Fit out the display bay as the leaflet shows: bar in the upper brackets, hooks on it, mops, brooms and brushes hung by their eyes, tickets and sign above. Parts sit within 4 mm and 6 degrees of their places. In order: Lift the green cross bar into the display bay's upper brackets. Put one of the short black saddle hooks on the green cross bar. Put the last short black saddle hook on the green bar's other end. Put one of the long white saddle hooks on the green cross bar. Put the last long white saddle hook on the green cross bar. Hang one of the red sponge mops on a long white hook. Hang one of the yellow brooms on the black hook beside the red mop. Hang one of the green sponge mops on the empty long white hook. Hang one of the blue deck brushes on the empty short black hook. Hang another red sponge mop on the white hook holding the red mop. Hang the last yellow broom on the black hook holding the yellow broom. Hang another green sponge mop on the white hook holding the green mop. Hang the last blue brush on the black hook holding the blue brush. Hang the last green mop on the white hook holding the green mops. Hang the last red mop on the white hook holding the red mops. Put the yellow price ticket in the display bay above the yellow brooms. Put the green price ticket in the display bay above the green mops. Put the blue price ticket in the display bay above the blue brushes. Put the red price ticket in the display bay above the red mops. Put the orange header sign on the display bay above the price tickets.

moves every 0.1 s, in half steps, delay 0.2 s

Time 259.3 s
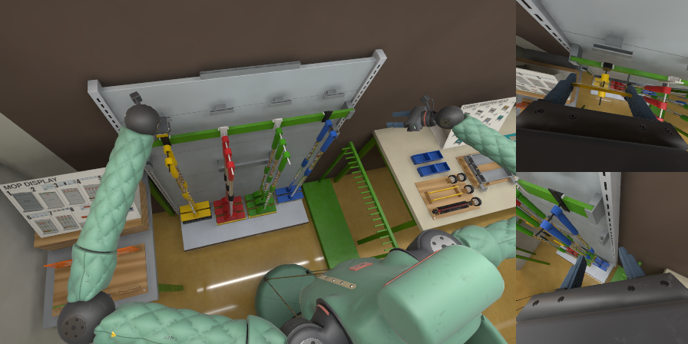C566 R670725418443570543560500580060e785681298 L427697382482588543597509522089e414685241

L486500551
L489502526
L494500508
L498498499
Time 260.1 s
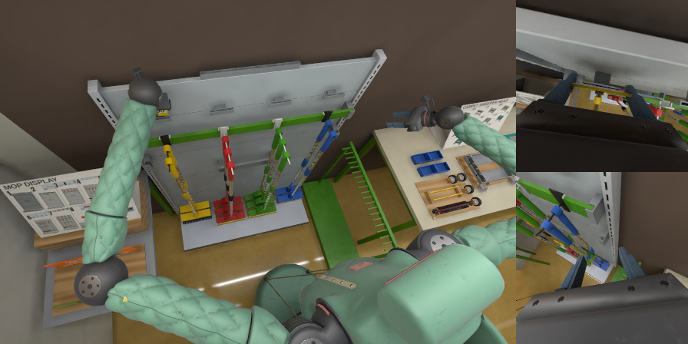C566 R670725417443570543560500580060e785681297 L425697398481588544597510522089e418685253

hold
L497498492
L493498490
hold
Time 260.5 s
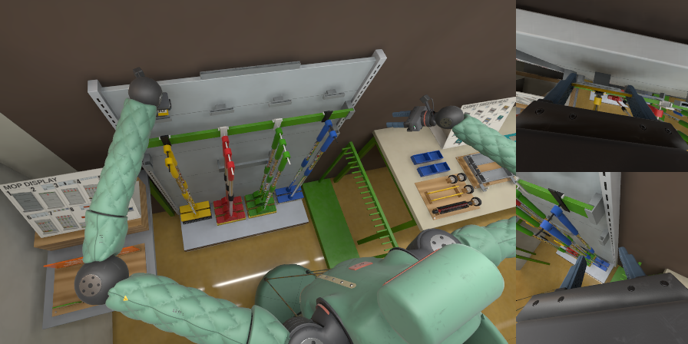C566 R670725418443570543560500580060e785681297 L425698398481588544597510522089e418685253

hold
hold
L501506498
L501514498498500499500
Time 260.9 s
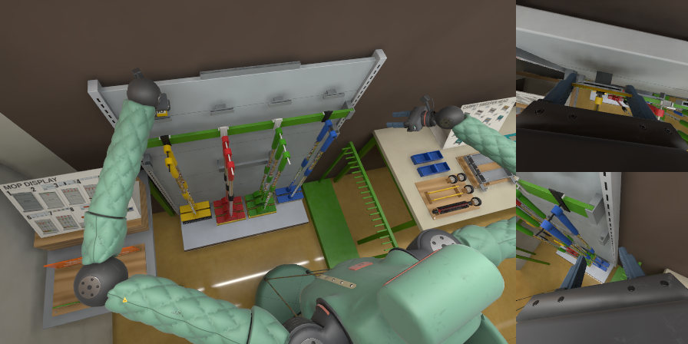C566 R670725418443570543560500580060e785681297 L424698398481588544597510522089e418685253

L500516496
L498512495
L498508495
L500506496
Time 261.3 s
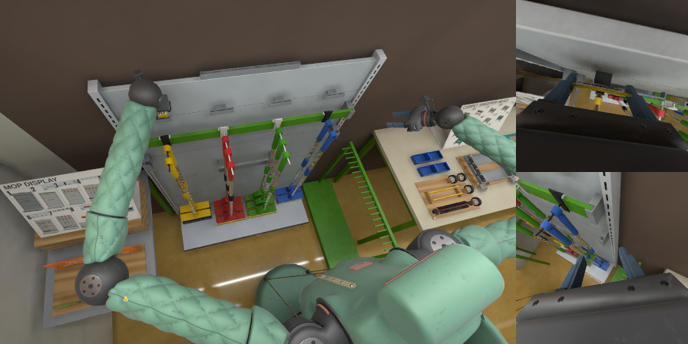C566 R670725418443570543560500580060e785681297 L424700398481588543597510522089e418686253

L503504497
L505506498
L504508495500500496500
L500508496501500492500
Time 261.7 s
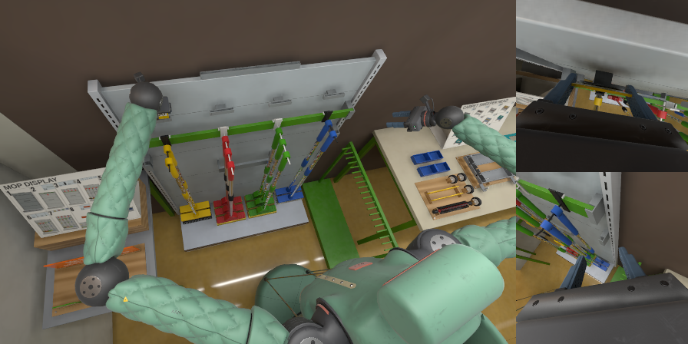C566 R670725418443570543560500580060e785681297 L425702398481588544597510522089e417687253

L496508494502500490500
L494510493502500490500
L494510493502500490500
L496508494
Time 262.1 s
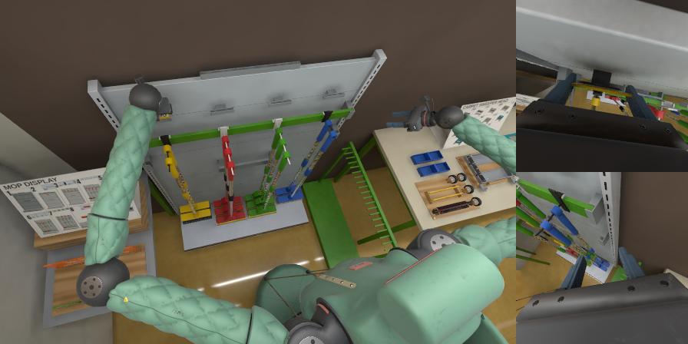C566 R670725418443570543560500580060e785681297 L425705398486588545597504522089e417689251

L498502495499500497500
hold
hold
L498500495500500500513
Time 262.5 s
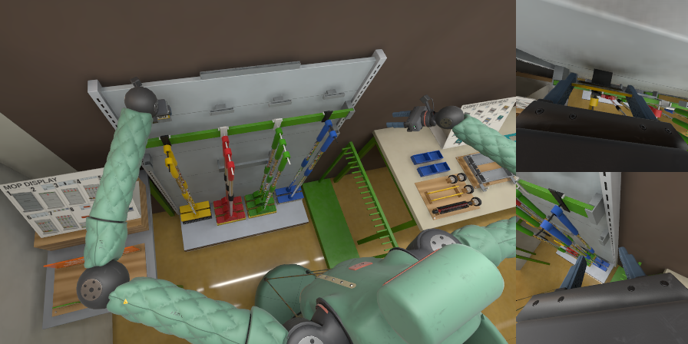C566 R670725418443570543560500580060e785681297 L424706398490588546598500522089e417691251

hold
hold
hold
L502494496
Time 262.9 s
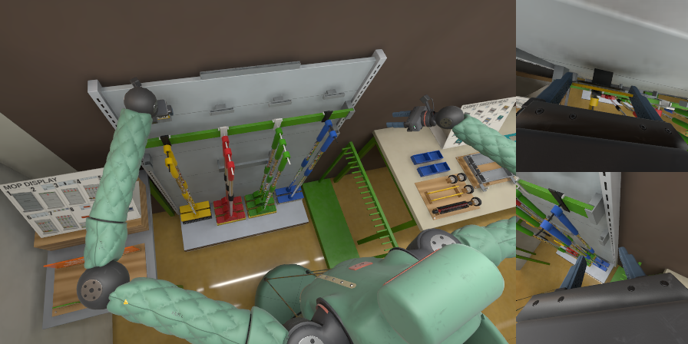C566 R670725418443570543560500580060e785681297 L424706398490588546598500522102e417691251

L502482490
L505468480
L504456462e498480490
L502454446
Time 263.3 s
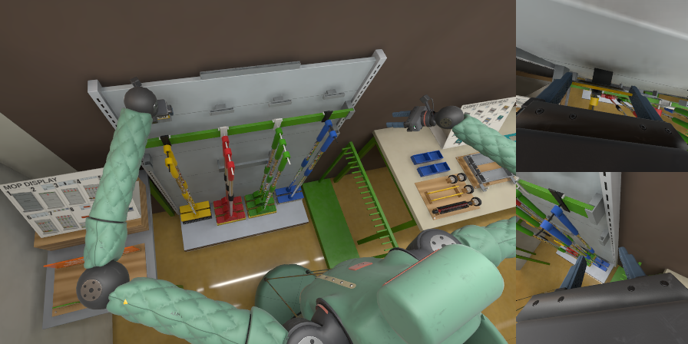C566 R670725418443570543560500580060e785681297 L425704397490588545598500522102e416690250

L494478430
L486512419
L479542410
L477554404
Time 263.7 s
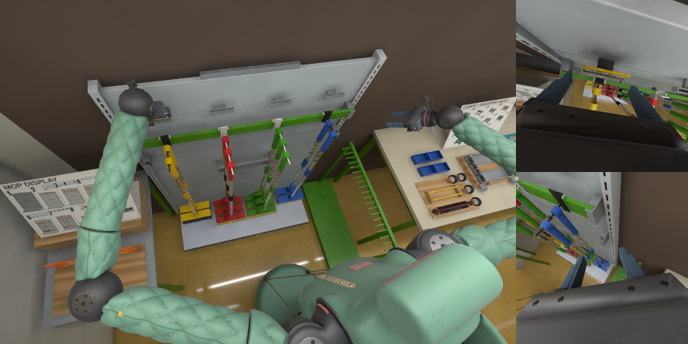C566 R670725418443570543560500580060e785682297 L424699386489588546598500522102e413689238

L479558405e490520410
L478558402
L480556403
L479560401
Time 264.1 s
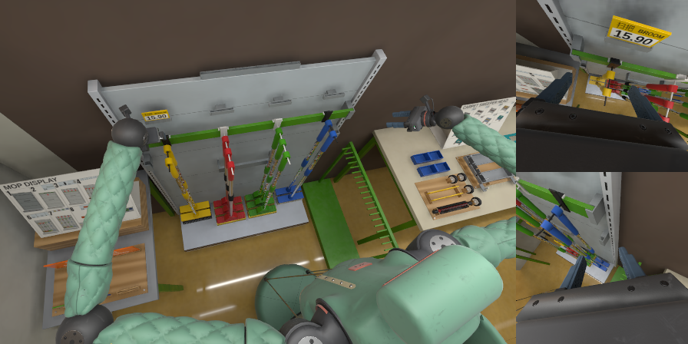C566 R670725418443570543560500580060e785682298 L420709369489588546598500522102e411693222

L478558402
L477558404
L474558403
L472558406
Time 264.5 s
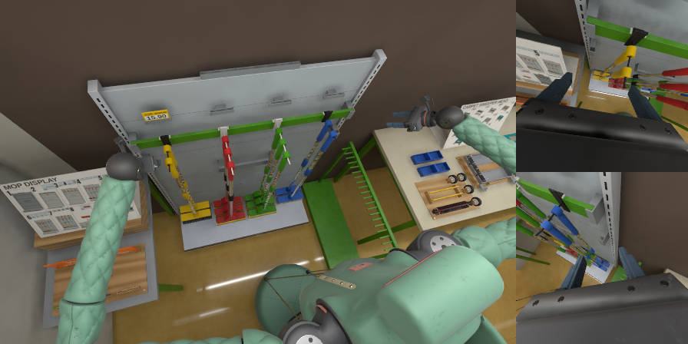C566 R670725418443570543560500580060e785681298 L416721349489588546598500522102e411696200

L468560405
L467560406
L464558409
L460560409
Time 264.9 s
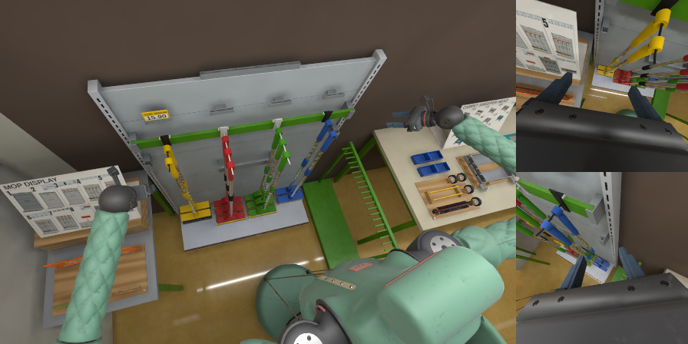C566 R670725418443570543560500580060e784681298 L409734330489588546598500522102e414698179

L458560413
L453560413
L452558417
L449560418
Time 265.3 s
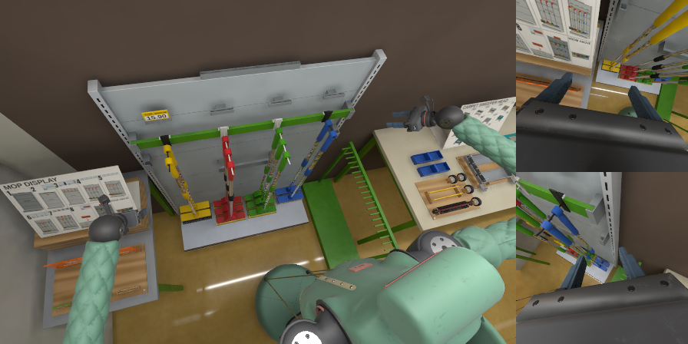C566 R670725417443570543560500580060e784682298 L400749309490588546598500522102e421696157

L446558421
L443558422
L440558423
L439558426
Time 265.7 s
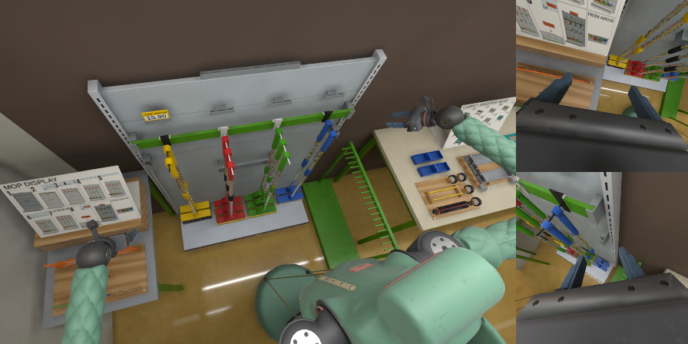C566 R670725417443570543560500580060e784682298 L390760295490588546598500522102e425693149

Re499500508 L435556429e509502484
L433556430
L432554432
L433558430
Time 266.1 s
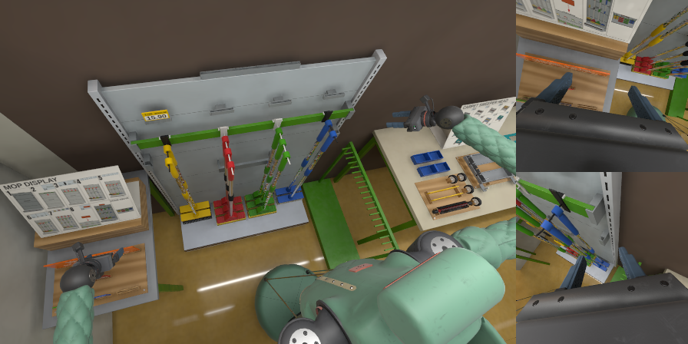C566 R670725417443570543560500580060e784681299 L374774278490588546598500522102e429692141

L432556432
L433556430
L434556433
L432556432
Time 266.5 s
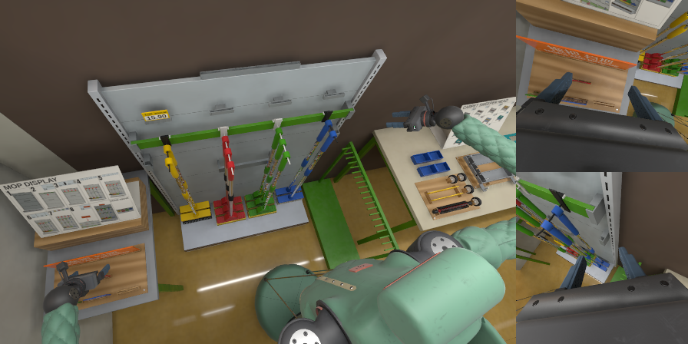C566 R670725417443570543560500580060e784681299 L359787264490588546598500522102e429692141

L432556432
L432554432
L432556432
L434556431
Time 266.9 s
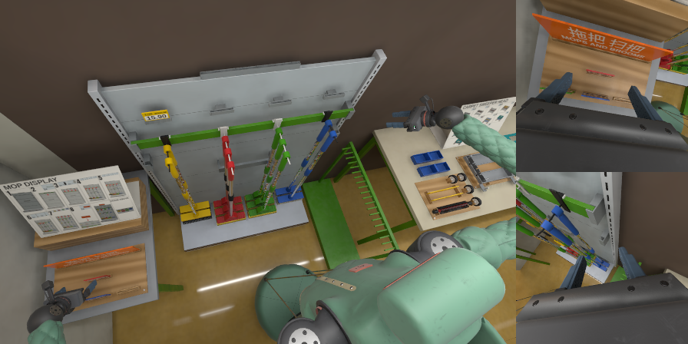C566 R670724417443570543560500580060e784681299 L344799251490588546598500522102e427694145

L435552434
L435552434
L449540448
L465528465
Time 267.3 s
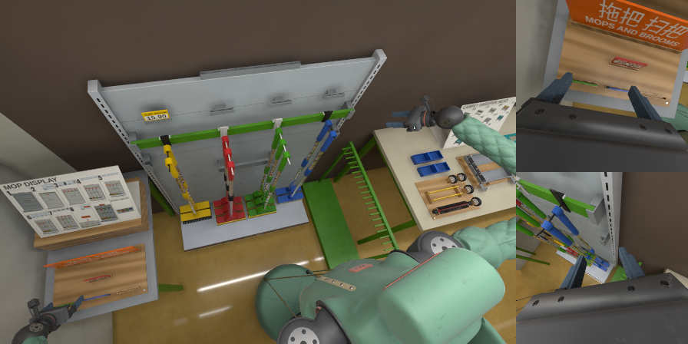C566 R670724417443570543560500580060e784681299 L331810238490588546598500522102e425697150

L481514478
L492504488
hold
hold
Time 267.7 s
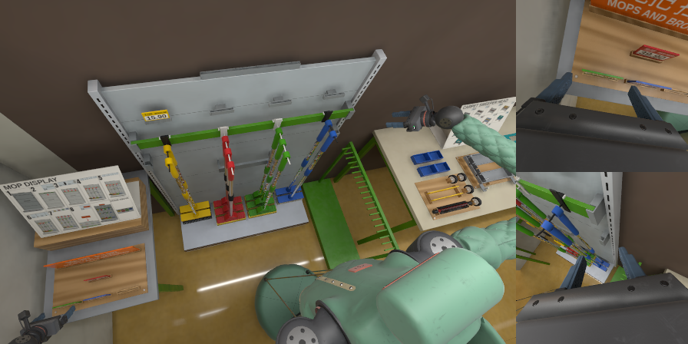C566 R670725417443570543560500580060e784681298 L322818230490588546598500522102e422701155

hold
hold
hold
hold
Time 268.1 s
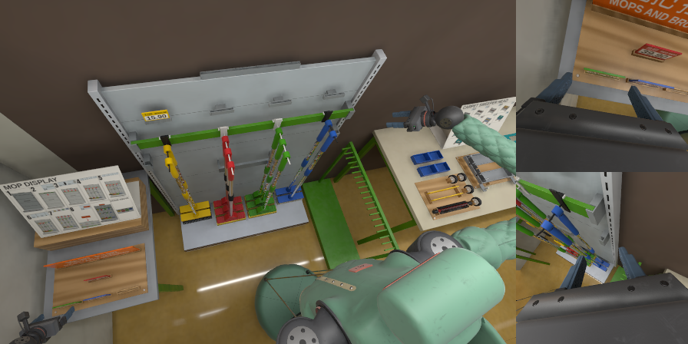C566 R670724417443570543560500580060e784681298 L322818230490588546598500522102e422701155

hold
L506494501
hold
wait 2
L503506508
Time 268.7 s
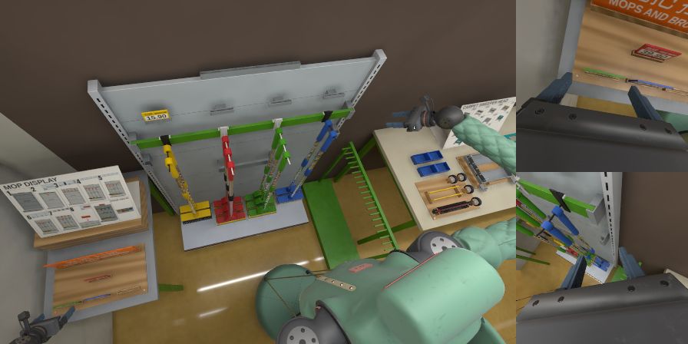C566 R670724417443570543560500580060e784681298 L322818230490588546598500522102e422701155

L503520517
L503542528
L499554530
L498552530e480530555
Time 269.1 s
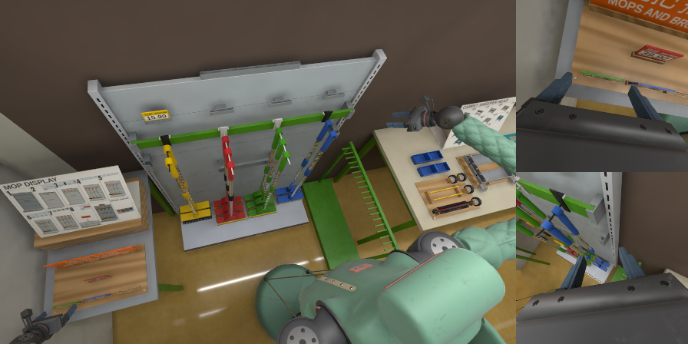C566 R670724417443570543560500580060e784681298 L322821232490588546598500522102e422702157

L498536519
L499516513
L504506502
hold
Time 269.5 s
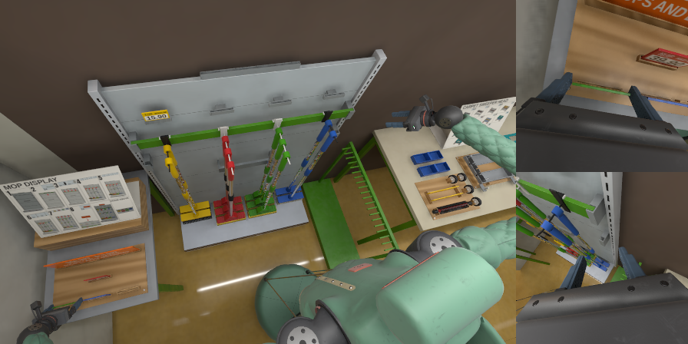C566 R669725418443570543560500580060e784681298 L322832238490588546598500522102e418708166

hold
L502496501500500500460
L502498501500500500460
L502496501500500500460
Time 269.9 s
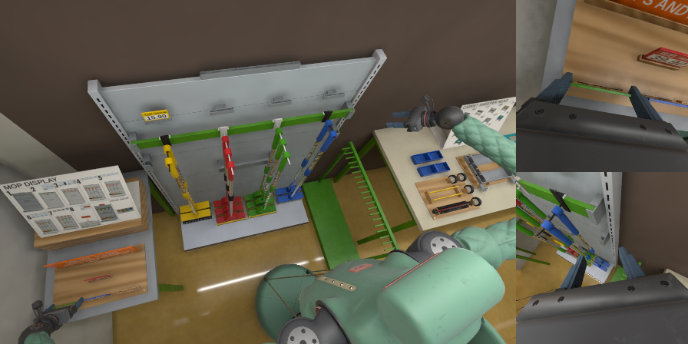C566 R670724417443570543560500580060e784681298 L322832238490588546598500522102e418709167

L503496499500500500460
L503496499500500500490
L503496499500500500490
L503496499500500500490
hold
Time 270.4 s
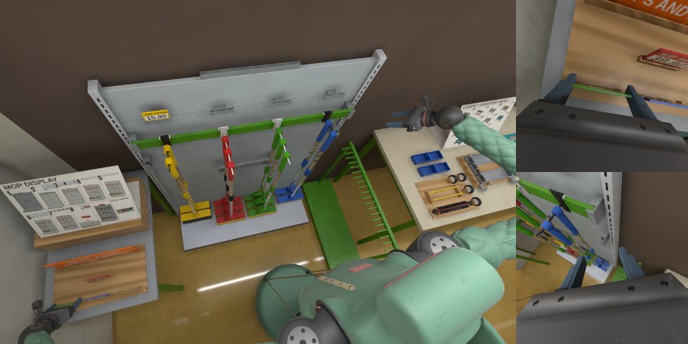C566 R670725417443570543560500580060e784681298 L322832238490588546598500522089e418709167

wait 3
L503478499
L504458500
L514432508
L526414516
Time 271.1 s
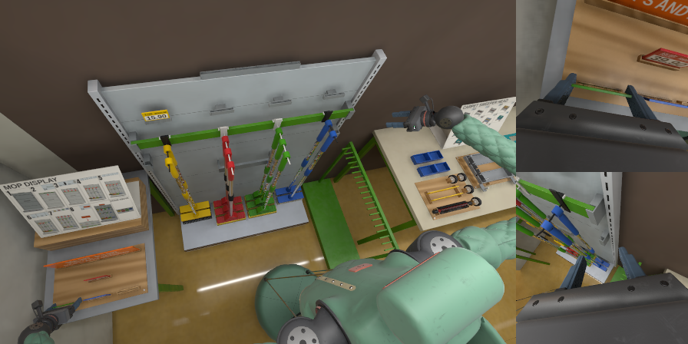C566 R670725417443570543560500580060e784681298 L322831238490588546598500522089e418708166

L547410537
L566420554
L578428566
L580428567
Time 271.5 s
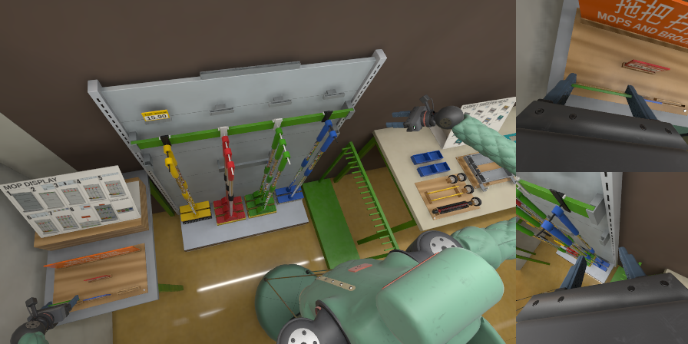C566 R670724417443570543560500580060e784681298 L327816242489588545597500522089e422701156

L582428567
L583426568
L582428566
L583428568
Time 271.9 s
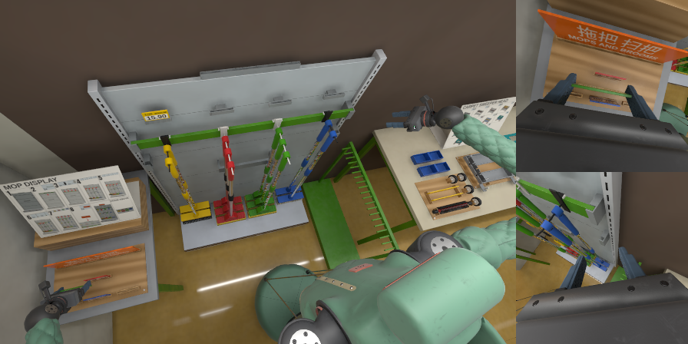C566 R670725418443570543560500580060e784681299 L343801256489588545597500522089e426696148

L583426568
L583426568
L582430567
L583430568
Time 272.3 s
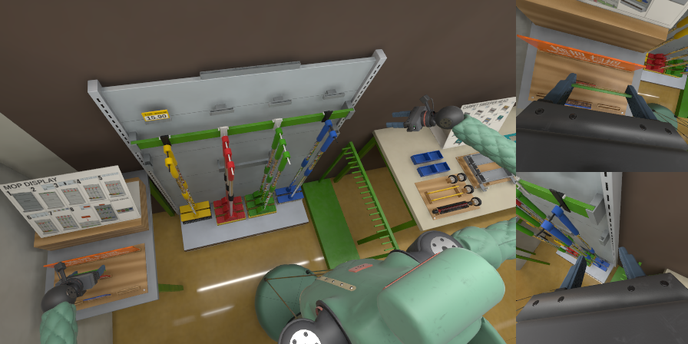C566 R670724417443570543560500580060e784681299 L362785271489588545597500522089e428693144

L583428568
L582432566
L584434566
L586434567502500501500
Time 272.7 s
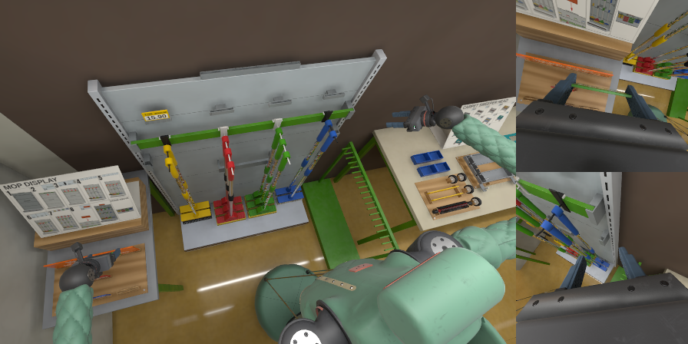C566 R670725418443570543560500580060e784681299 L379770285489589545597500522089e427693145

L586436567
L586438567
L589440566
L592442568499502502500
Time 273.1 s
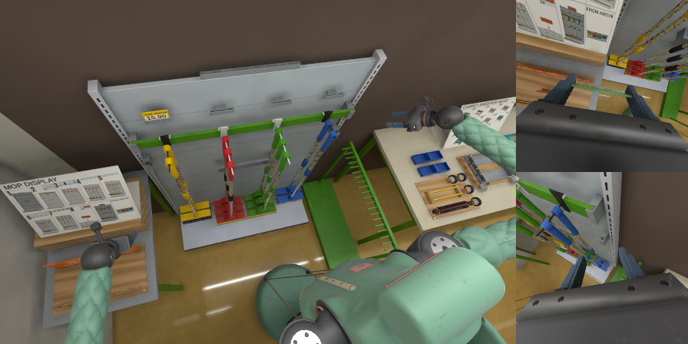C566 R670725418443570543560500580060e784681298 L398757300489588546597501522089e424694152

Re497502507 L591446567e469508569
L589448566e470504576
L597444572e467502588
L600448571499500502500e467504597
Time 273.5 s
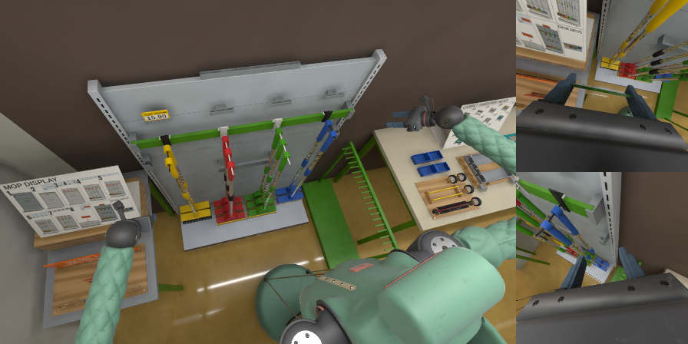C566 R670725418443570543560500580060e784681298 L414748311488588545598502522089e420696160

L595454567e471502599
L595456567
L595456567499500502500
L599458568
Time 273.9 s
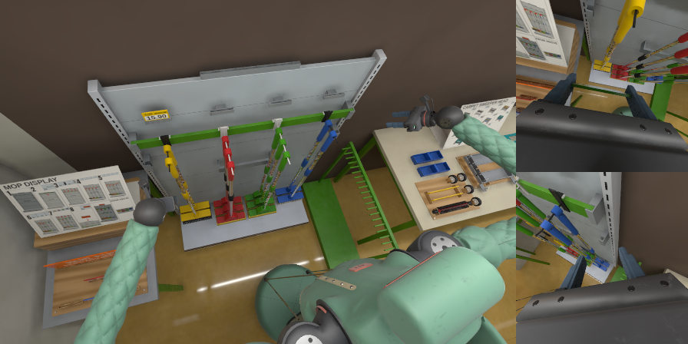C566 R670725418443570543560500580060e784682298 L434737326488588545598503522089e414696178

L597458568501500503500e485490627
L597458568
L596458565
L598458566499502502500
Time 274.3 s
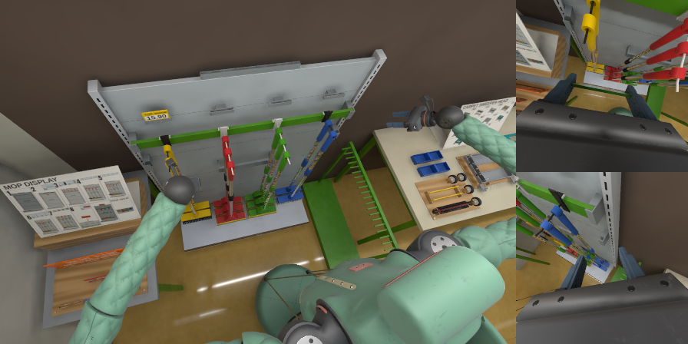C566 R670725418443570543560500580060e784682298 L457728342486588545597504522089e410694208

L596460565e512480639
L595458567501500503500e516476634
L595458567e526474637
L598458566e534478638
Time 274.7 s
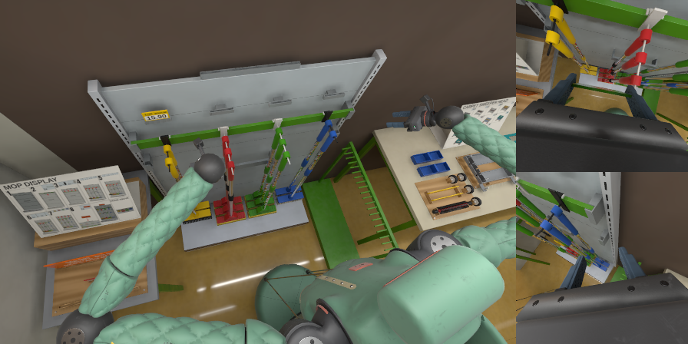C566 R670725418443570543560500580060e784681298 L475721355485588544598505521089e412692228

L598458566499500502500e540476636
L594458564e547472631
L594460564501500503500e552470624
L594460564e560468621
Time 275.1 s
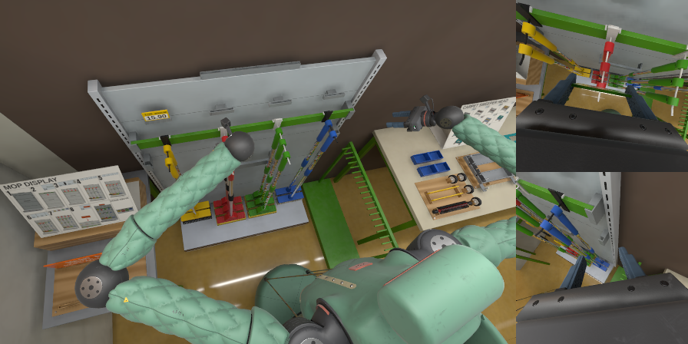C566 R670725418443570543560500580060e784681298 L498711371484588544597507522089e421684261

L594456564
L596458565499502502500
L592458568
L588464572501500503500e582470605
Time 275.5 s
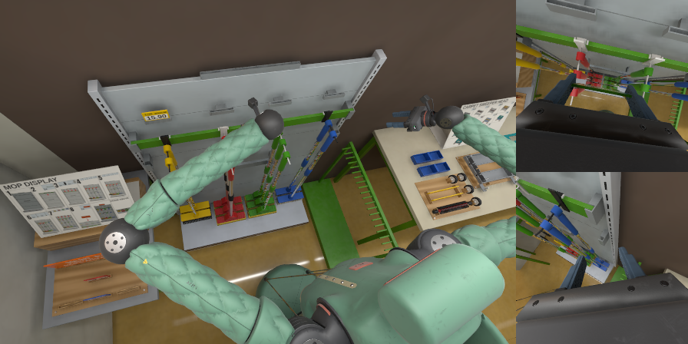C566 R670725418443570543560500580060e785681298 L518703385483588544597508522089e434677285

L577472583e584474597
L569478595e587482594
L551490602e584496586
L532498600e576502574
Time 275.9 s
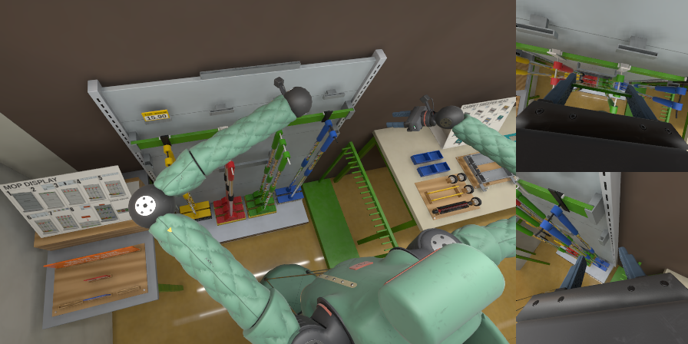C566 R670725418443570543560500580060e785681298 L537697402481588543597510522089e451671304

L515504584
L505504557
L498502528
L498498510
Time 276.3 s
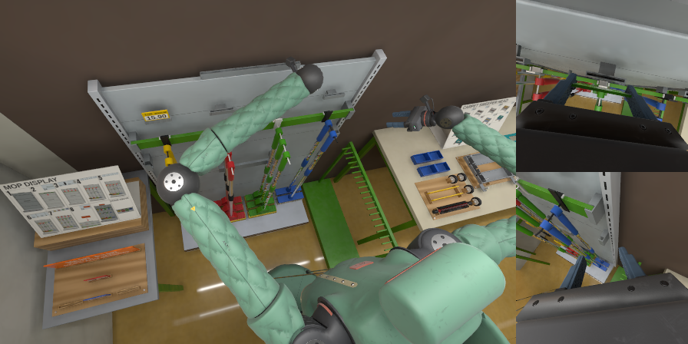C566 R670725418443570543560500580060e785681298 L544698422481588543597510522089e462672314

hold
L499498497
hold
hold
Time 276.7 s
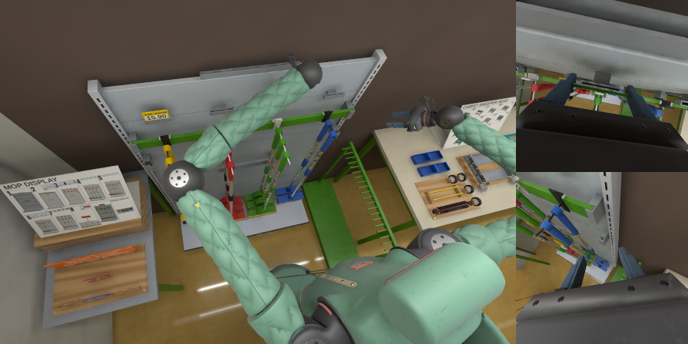C566 R670725417443570543560500580060e785681297 L544698425481588544597510522089e463672315

hold
hold
hold
hold
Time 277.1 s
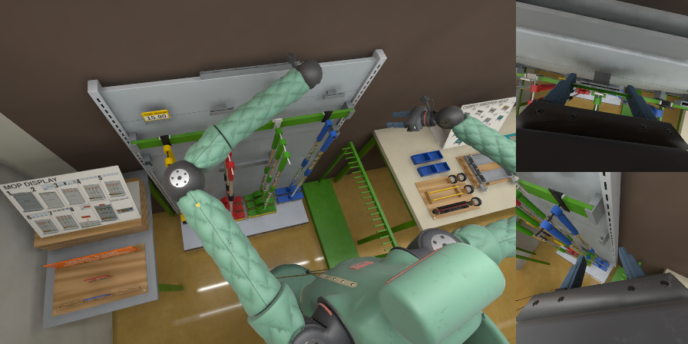C566 R670725418443570543560500580060e785681297 L544698425481588544597510522089e463672315

L496496494
L495496491
hold
hold
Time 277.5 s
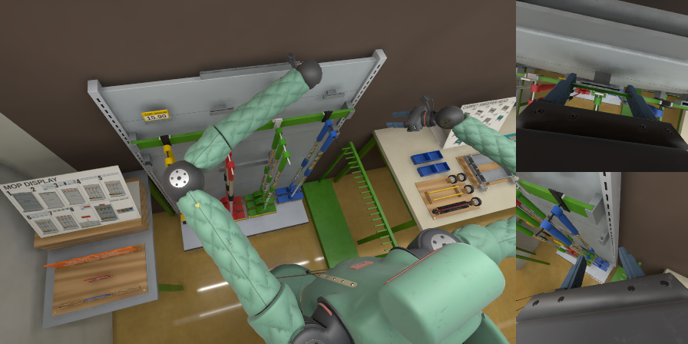C566 R670725418443570543560500580060e785681297 L544698425481588544597510522089e462672315

hold
L499496497
L498496499499500502500
L498502499
L499510497
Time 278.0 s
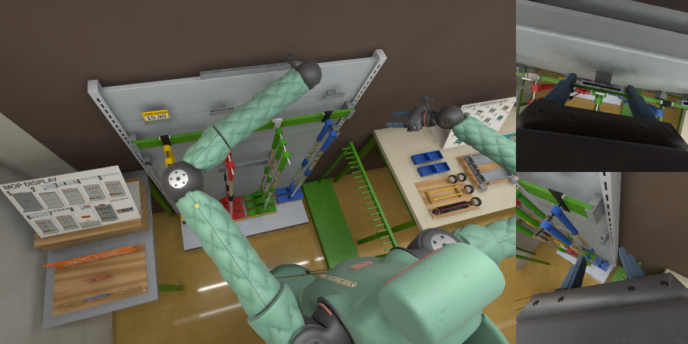C566 R670725418443570543560500580060e785681297 L543698425481588544597510522089e463672315

L498512495
L498508495
L498506495
L500506496
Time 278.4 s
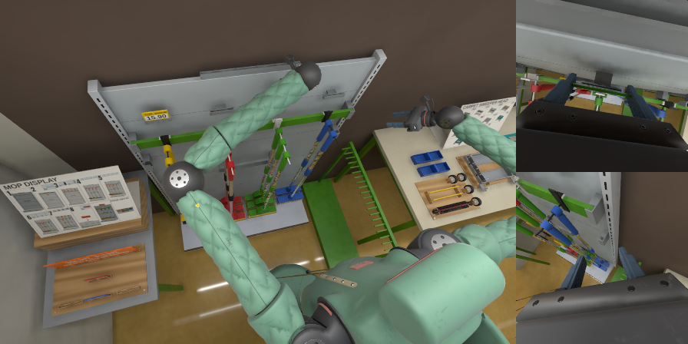C566 R670725418443570543560500580060e785681297 L543700425480588544597511522089e463673315

L503506497
L507508499498500499500
L505512498500500496500
L501516498501500492500
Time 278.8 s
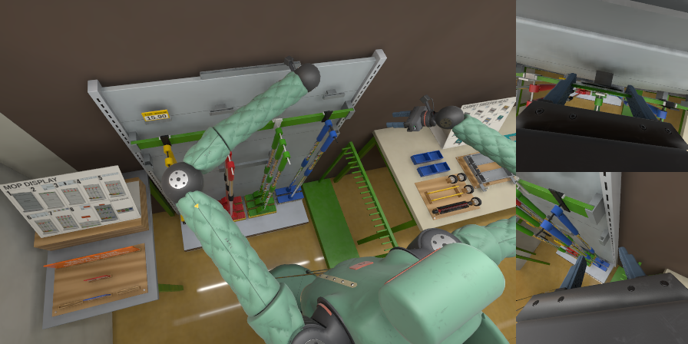C566 R670725417443570543560500580060e785681298 L543701425481588544597510522089e463674315

L495522498502500490500
L495524498500500491500
L495526498499500497500
L496528498497500501500e507510508
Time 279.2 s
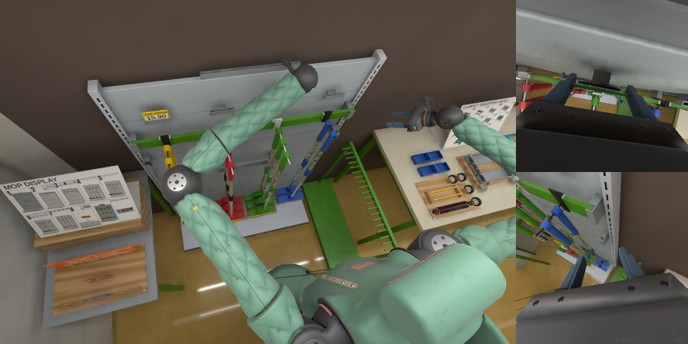C566 R670725418443570543560500580060e784681298 L544702425488588546598501522089e460679314

L496528498
hold
hold
hold
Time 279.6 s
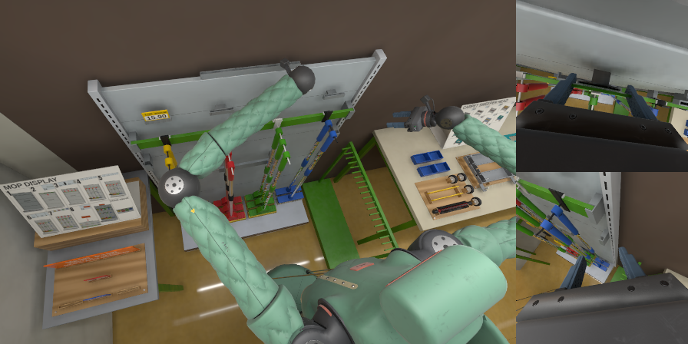C566 R671725417443570543560500580060e784681298 L544702425489588547598500522089e459678313

hold
hold
L496516498
L496506498
L496494498496500505500
